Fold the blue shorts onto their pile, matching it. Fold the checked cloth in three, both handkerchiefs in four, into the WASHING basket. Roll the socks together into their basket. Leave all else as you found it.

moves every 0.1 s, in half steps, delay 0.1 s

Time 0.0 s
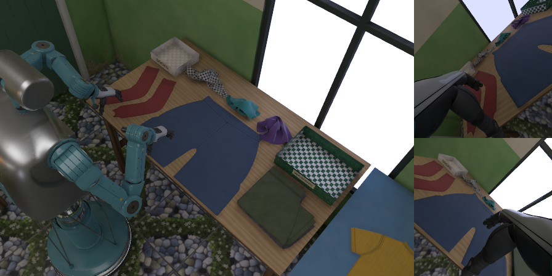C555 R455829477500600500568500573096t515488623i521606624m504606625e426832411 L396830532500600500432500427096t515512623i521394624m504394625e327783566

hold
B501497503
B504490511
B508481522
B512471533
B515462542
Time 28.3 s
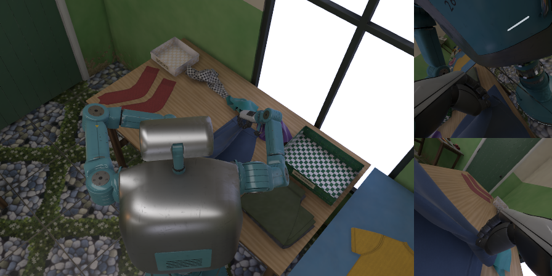C555 R551859525490599510431486571000t516543622i520557625m505558624e574823435 L486838454500600500424500565000t517456623i522443625m504448623e401771465

hold
hold
R502502499501500502500 L508506494
R504504500503498503500 L518514487501500502500
R505508502505496506500 L528522480503502503500
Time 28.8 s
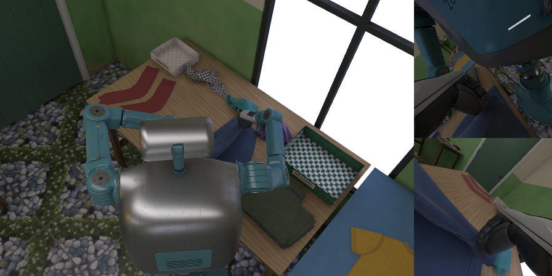C555 R552860525489599510430485570000t516543622i520557625m505558624e574823435 L487838453500600500424500565000t517456623i522443625m504448623e402771465

R508512503508496507500 L534528478503502503500
R508514503508496507500 L538532473503502503500
R509514500509496509500 L538534473503502503500
R510512502509494509500 L537536474504502505500
R508514503509494509500 L535536475504502505500e554508502
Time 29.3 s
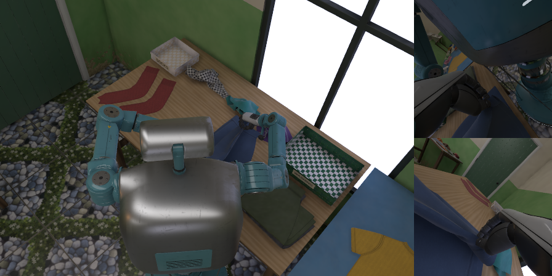C555 R554863525481597517429474565000t516543622i520557625m505558624e574823434 L498848446496600504425495566000t517456623i522443625m504448623e416775467

R506514504509496509500 L532536479503502503500
R505514502509496509500 L528536480503502503500e540526495
R505514502508496507500 L525536482503502503500e531540490
R505516502508496507500 L524534485504500505500e525546488
R505516502508498507500 L520536486504500505500e525546486
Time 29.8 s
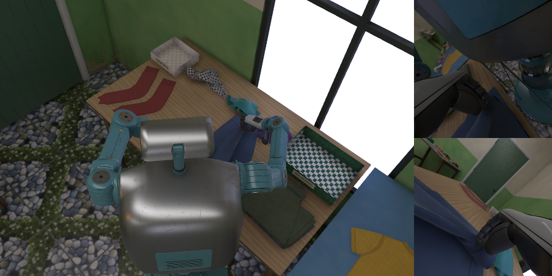C555 R555867526472593524429464560000t516543622i520557625m505558624e572823435 L505857441493599507427490567000t517456623i522443625m504448623e427783465

R505516502505498506500 L518536487504500505500e522546485
R505516502505496506500 L518536487504500505500e520544482
R503516503505496506500 L518536487504500505500e521546479
R503516503505498506500 L516536488506500504500e519544478
R503518503505498506500 L513536490506500504500e516544477
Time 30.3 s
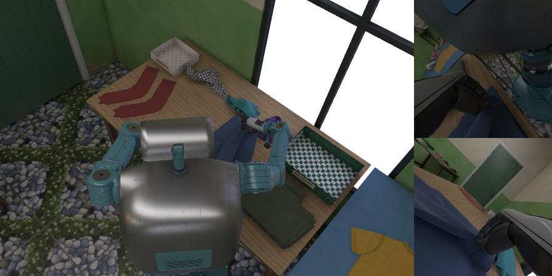C555 R556872527466590527430456556000t516544622i520557625m505558624e571822438 L510867438488599511427484567000t517456623i522443625m504448623e432795461

R503516503505498506500 L512534492504500505500e513542476
R504514500505498506500 L508530494504500505500e511538477
R503510501504498505500 L505524496e507530481
R501508502503498503500 L504518498503500501500e504522485
L502510499
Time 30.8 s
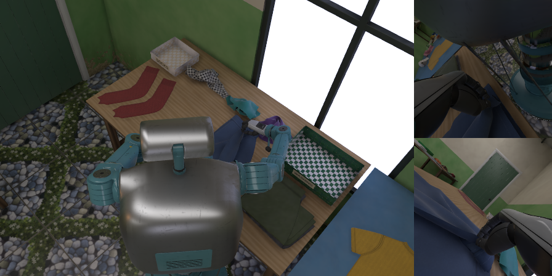C555 R556875527461587530431450553000t516544622i520557625m505558624e570820442 L511874437485598514428480566000t517456623i522443625m504448623e435804455

R500502500
hold
hold
R498502501 L496502502
R497502503501500502500 L495504503501500502500e495512494
R494502507 L491504504e491516491
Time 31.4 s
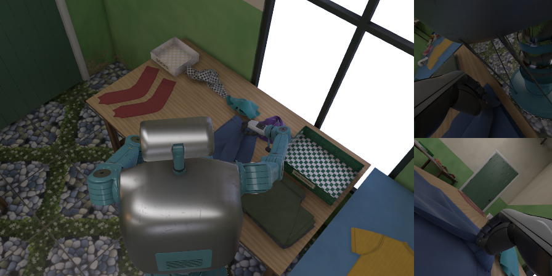C555 R556875527460587531431450553000t516544622i520557625m505558624e570820442 L511875437485598514428479566000t517456623i522443625m504448623e435804455

R493502508501500502500 L488504508501500502500e488514492
R488502508503500503500 L486504509501500502500e487512495
R488504508 L485506507503500503500e487512495
R489504509502500504500 L485504507e489512494
R491502509502500504500 L487504506e488512492
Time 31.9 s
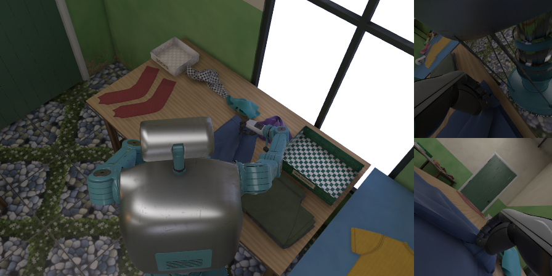C555 R553876530458585532433447552000t516544622i520557625m505558624e568817446 L507876439483597516428477566000t517456623i522443625m504448623e431809453

R492502506 L490504507501500502500e492512493
R495502504 L494504505e494512492
hold
L498500501
L498500501
